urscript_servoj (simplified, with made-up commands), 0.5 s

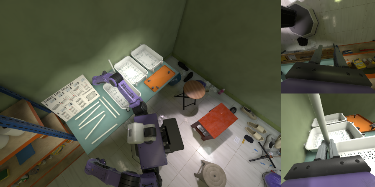R joints 142 44 -24 80 -43 -113 -6, 266 -722 173, -79 -53 -32, -55 83 0, 13. L joints 162 -9 20 114 17 -54 -41, 430 101 145, 0 0 -100, 97 25 0, 38. Torso joints 665. Base. Camera 97 87 1259, -5 -43 -90, -99 16 -2
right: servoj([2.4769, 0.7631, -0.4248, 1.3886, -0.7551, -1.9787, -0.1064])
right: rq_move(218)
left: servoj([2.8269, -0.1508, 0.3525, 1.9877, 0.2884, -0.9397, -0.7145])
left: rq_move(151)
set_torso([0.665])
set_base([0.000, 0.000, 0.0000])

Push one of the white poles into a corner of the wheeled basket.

right: servoj([2.5129, 0.7489, -0.4416, 1.3955, -0.7388, -1.9834, -0.1269])
right: rq_move(255)
left: servoj([2.8262, -0.1516, 0.3530, 1.9865, 0.2888, -0.9400, -0.7137])
set_base([0.000, 0.000, 0.0002])
